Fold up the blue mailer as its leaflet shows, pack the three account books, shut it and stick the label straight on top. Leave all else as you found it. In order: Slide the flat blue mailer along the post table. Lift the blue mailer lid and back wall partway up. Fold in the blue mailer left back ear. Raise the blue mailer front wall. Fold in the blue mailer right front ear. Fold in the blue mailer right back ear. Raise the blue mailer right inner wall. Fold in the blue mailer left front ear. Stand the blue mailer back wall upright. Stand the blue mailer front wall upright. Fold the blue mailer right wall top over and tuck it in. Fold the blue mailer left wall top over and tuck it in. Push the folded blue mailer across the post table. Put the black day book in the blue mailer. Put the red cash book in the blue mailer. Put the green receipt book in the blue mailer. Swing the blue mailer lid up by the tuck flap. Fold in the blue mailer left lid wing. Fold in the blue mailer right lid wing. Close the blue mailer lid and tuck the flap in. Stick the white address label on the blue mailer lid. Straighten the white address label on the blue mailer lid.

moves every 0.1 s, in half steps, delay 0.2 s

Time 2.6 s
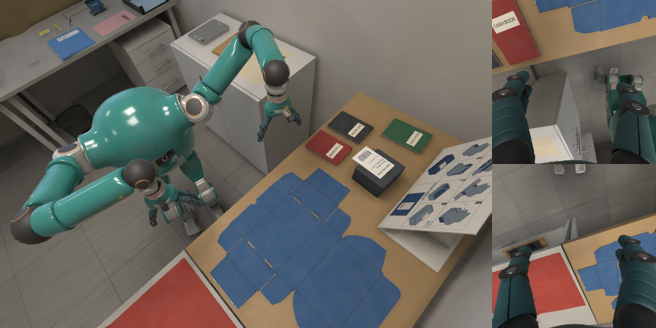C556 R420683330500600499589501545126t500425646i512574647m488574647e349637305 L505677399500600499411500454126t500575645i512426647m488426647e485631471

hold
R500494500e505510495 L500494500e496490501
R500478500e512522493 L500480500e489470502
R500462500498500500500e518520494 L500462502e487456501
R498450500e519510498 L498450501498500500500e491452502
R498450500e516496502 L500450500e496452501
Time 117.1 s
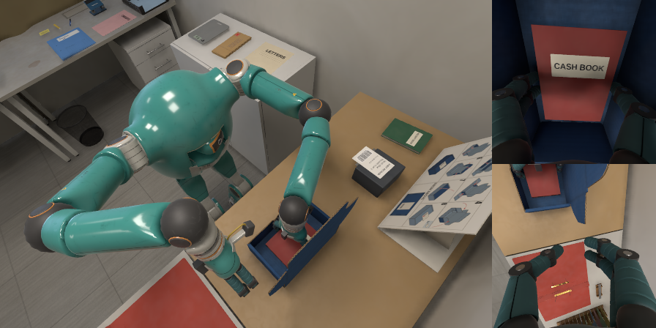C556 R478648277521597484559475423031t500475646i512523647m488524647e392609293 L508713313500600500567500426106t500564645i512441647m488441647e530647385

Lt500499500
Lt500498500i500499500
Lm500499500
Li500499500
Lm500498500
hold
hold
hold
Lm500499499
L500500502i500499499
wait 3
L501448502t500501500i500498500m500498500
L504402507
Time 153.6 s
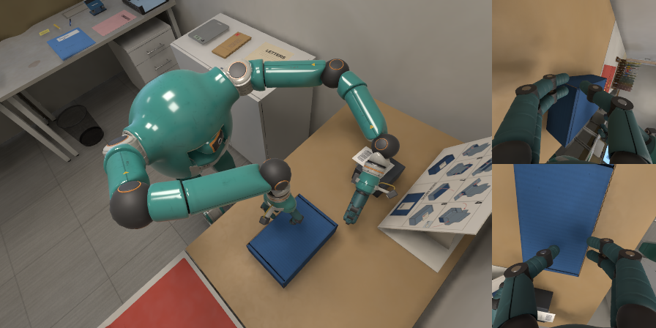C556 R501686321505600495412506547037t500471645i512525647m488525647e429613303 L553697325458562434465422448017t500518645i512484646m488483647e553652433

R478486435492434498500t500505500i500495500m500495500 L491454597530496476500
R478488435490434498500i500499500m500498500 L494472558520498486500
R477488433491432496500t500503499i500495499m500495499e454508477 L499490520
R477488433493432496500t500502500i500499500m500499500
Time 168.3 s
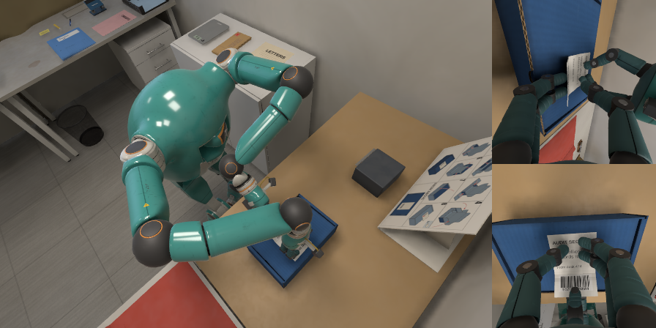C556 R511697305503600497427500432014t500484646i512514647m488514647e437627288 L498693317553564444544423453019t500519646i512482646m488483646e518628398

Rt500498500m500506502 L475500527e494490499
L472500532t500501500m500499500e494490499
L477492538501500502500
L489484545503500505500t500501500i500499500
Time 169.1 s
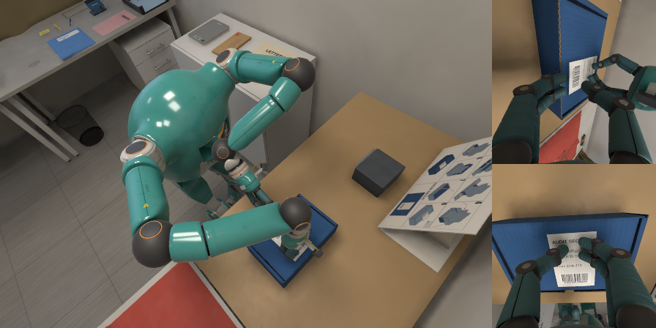C556 R510697306503600497427500432015t500483646i512515647m488515647e436626288 L493690330550567445547426451021t500520646i512481646m488481646e522624404

R494522507i500498499m500496498 L590488579517504523500t500504500i500495500m500496500e556496637
Rm500495498 L593484574517504525500t500501500i500499500m500499500e541500637
Rt500501500 L597478566517502523500t500505500i500495500m500495500e526502623
R500510502m500496500 L601468559515502522500t500501500i500499500m500499500e512500606
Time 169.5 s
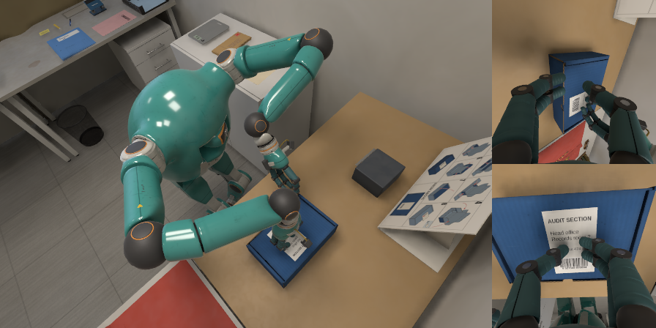C556 R505697311503600497427500432017t500484646i512515647m488518647e434625287 L513687348536581454556441442026t500522646i512479646m488479646e537621433

R492498508m500496500 L604462554515502522500t500505500i500495500m500495500
R478480524 L603458549517504523500
R472478530m500499500 L574468534512504517500
R470494530m500501500 L531484516
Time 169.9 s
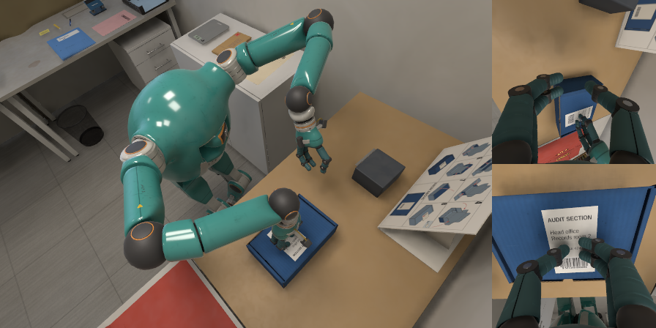C556 R504698312502600497427500432013t500485646i512515646m488514646e433625287 L535681362521591463564459435033t500526646i512476647m488476646e540621457

R479516520
R492524508
R500522502m500501500 L500502498
hold
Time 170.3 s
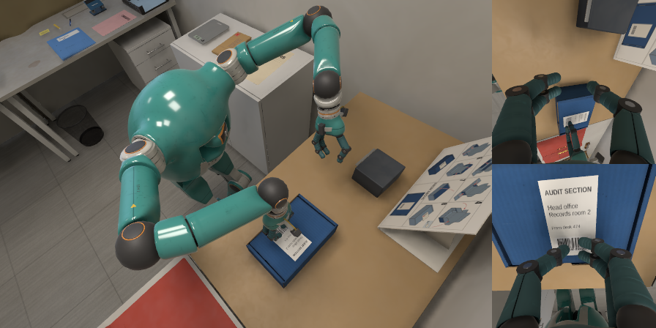C556 R499696317503600497427500432013t500484646i512515646m488514646e430624286 L544677367513594468566468432039t500529646i512472647m488472646e541622461

hold
Rt500499500
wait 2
R500500498
R495464495m500501501e487480503
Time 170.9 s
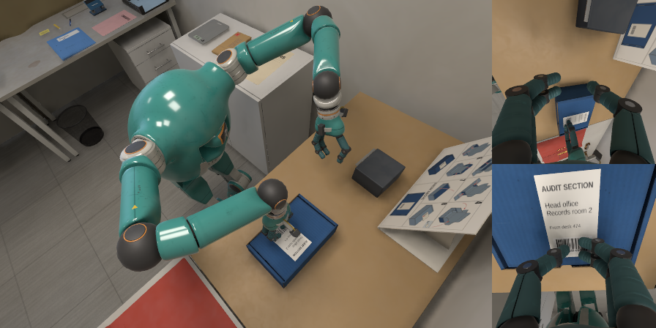C556 R499698318503600497427500432013t500485645i512515646m488514646e431624286 L544677367513594468566467432039t500529646i512472647m488472646e541622461

R487422485t500494501i500505501m500505501e469468501
R464416463499500494500t500495500i500505500m500505500e433474488 L500498502
R440436440498500489500i500504500e398486478
R427450427498500489500t500495500i500506500m500506500e386496479 L498502500502500500500
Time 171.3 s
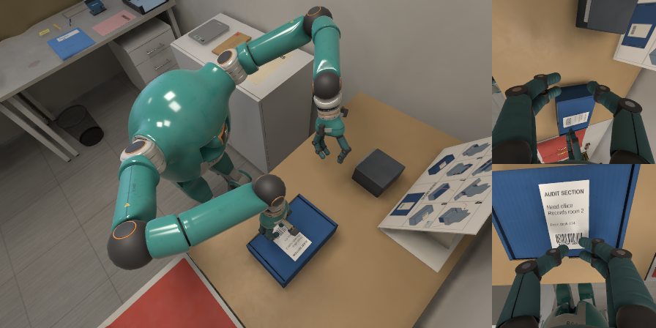C556 R497687315503600497427500432018t500482646i512516647m488517647e428621286 L544677367513594468566467432039t500529646i512472647m488472646e541622461

R425452425496500489500t500497500i500504500m500504500
R425452425496500489500t500492500i500508500m500508500
R430458432498500489500
R457474457499500494500
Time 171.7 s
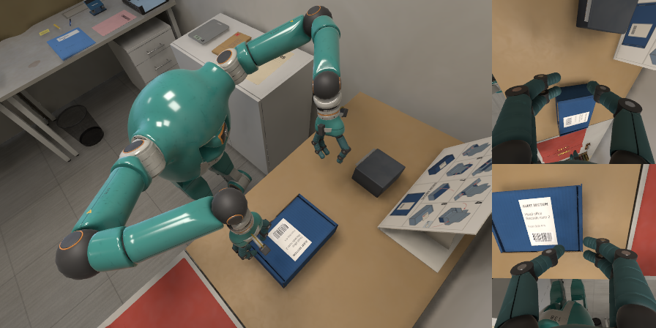C556 R481676299513599495427506432028t500477646i512522647m488522647e404620282 L544677367513594468566468432039t500529646i512472647m488472646e540622461

R485492484
hold
hold
hold
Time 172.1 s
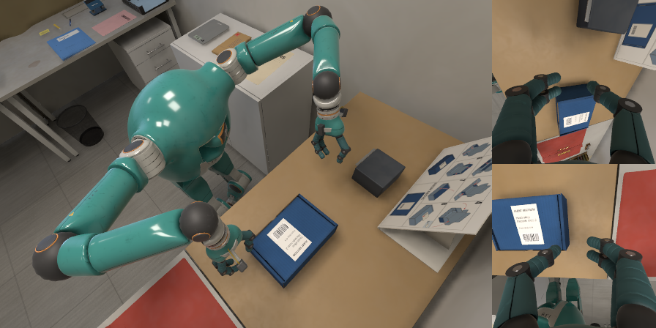C556 R474671292517598495428509432039t500471646i512527647m488528647e390622282 L544677367513594469566468432039t500529646i512472647m488472646e540622461

hold
hold
hold
hold
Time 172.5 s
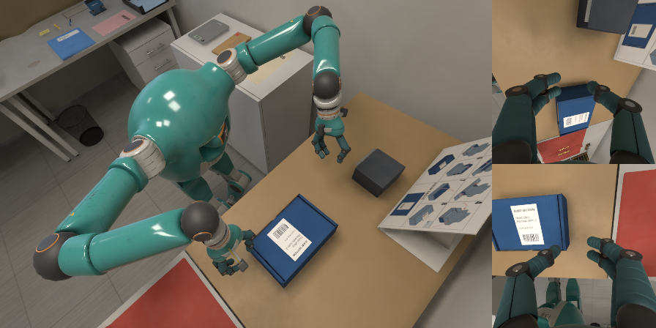C556 R474671292516599495428509432040t500471646i512527647m488528647e390622282 L544677367513594469566468432039t500529646i512472647m488472646e540622461

hold
hold
hold
hold
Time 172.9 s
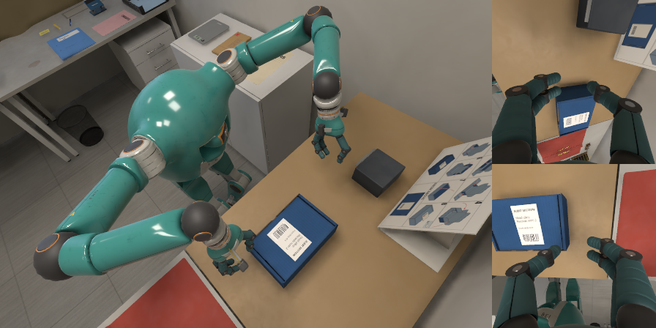C556 R474671292516599495428509432040t500471646i512527647m488528647e390622282 L544677367513594469566468432039t500529646i512472647m488472646e541622461

hold
hold
hold
hold
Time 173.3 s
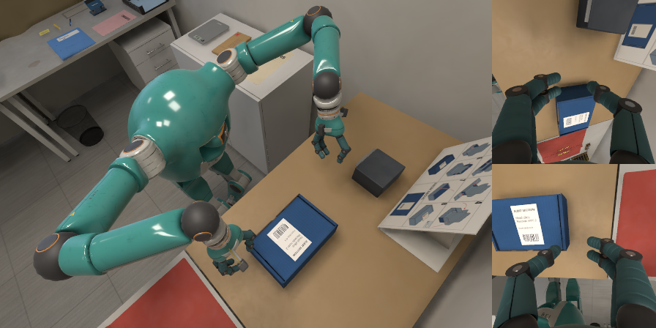C556 R474671292516599495428509432040t500471646i512527647m488528647e390622282 L544677367513594469566468432039t500529646i512472647m488472646e541622461

done
